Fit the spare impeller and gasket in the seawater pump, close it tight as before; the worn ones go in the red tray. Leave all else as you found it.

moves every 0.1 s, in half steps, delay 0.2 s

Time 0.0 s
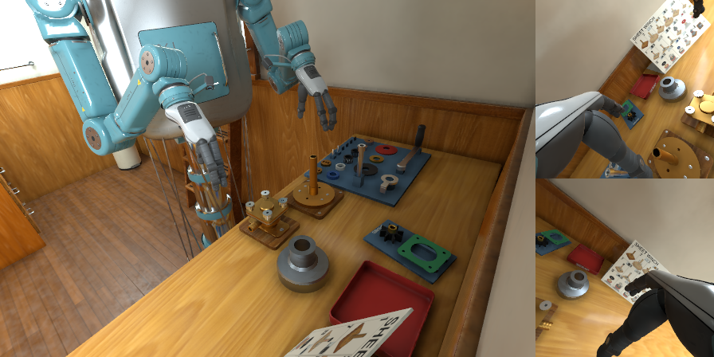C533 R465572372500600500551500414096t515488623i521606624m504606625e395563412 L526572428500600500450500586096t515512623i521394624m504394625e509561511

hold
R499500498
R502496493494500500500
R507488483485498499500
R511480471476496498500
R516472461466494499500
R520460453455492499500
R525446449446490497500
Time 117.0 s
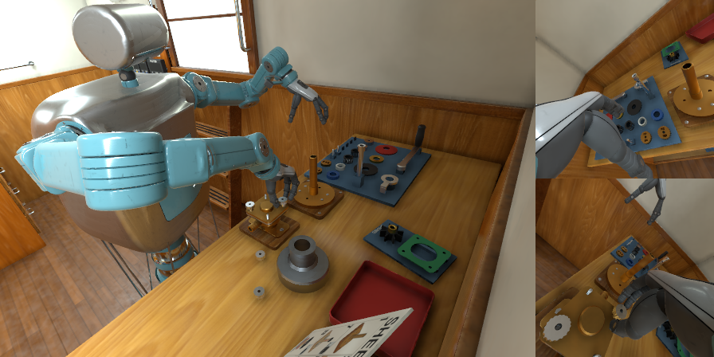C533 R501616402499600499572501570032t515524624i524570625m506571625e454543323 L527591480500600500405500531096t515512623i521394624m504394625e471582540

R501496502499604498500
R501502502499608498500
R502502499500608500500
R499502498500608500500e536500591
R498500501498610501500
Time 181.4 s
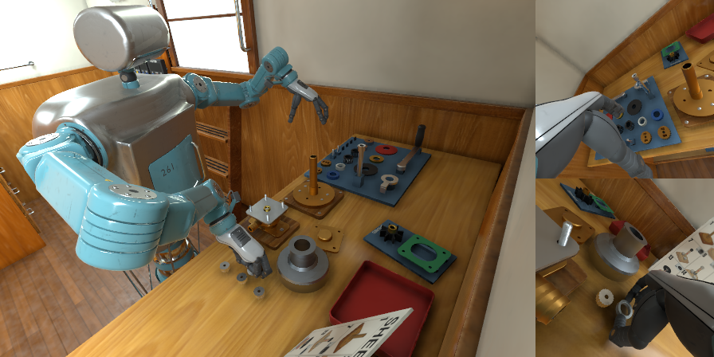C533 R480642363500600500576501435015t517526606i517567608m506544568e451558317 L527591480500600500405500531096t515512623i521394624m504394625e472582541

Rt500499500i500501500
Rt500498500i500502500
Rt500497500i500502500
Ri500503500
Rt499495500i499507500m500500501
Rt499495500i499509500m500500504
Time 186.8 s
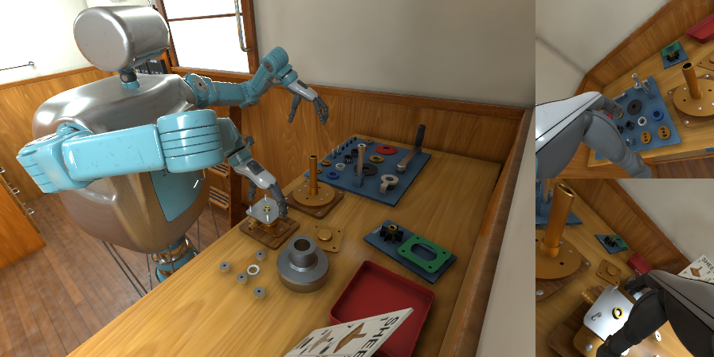C533 R489621401501600497575498434096t516488623i523606624m506606625e467546351 L527591480500600500405500531096t515512623i521394624m504394625e472582541

R498504501
hold
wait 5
R500502500
hold
hold
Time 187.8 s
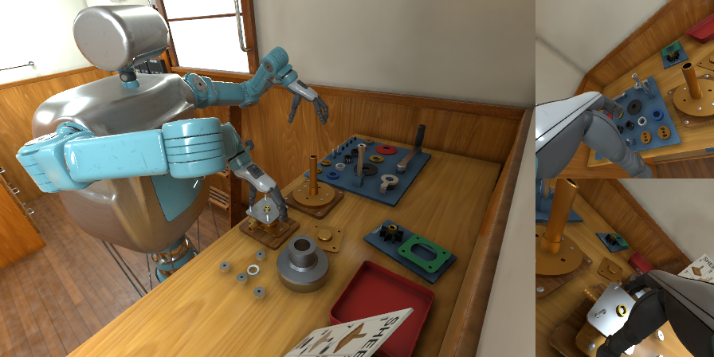C533 R489623401501600496575497434096t516488623i523606624m506606625e467549352 L527591480500600500405500531096t515512623i521394624m504394625e471582541

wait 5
Rt499508502i500493502m500496501
Rt499510502i500490502m500494501
Rm500495500
Rt500505500i500497500m500496500
Rt500499500i500501500m500496500
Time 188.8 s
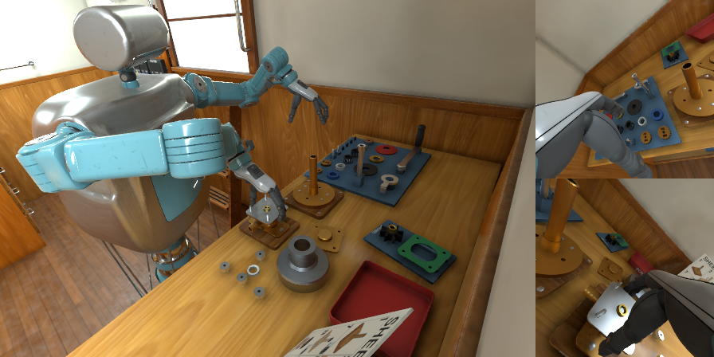C533 R489623401501600496575497434088t515496624i523598625m506600625e467550352 L527591480500600500405500531096t515512623i521394624m504394625e471582541

Rm500495500
Rm501500500
Rt500508501i500495501m500498500
R500500500t500516501i500492501m500494500
Rt501521501i500489501m500491500
Rm500490500
Rt501519501i499489501
hold
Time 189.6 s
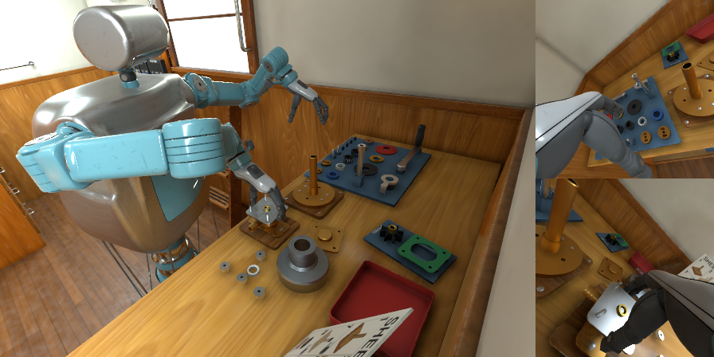C533 R489623401501600496575497434085t515498625i524598625m507598625e467550352 L527591480500600500405500531096t515512623i521394624m504394625e471582541

hold
R500498500
R500496500
R500492500
R500486500
R500482500
R500480500
R500486500
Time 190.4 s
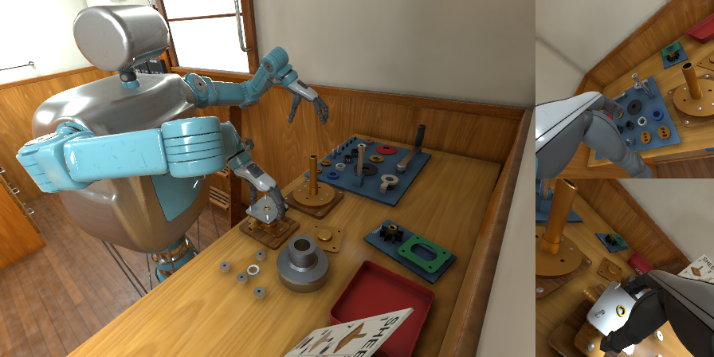C533 R489621401501600496575497434085t515498625i523597625m507598625e467548352 L527591480500600500405500531096t515512623i521394624m504394625e471582541

R500492500
hold
hold
hold
R500494500
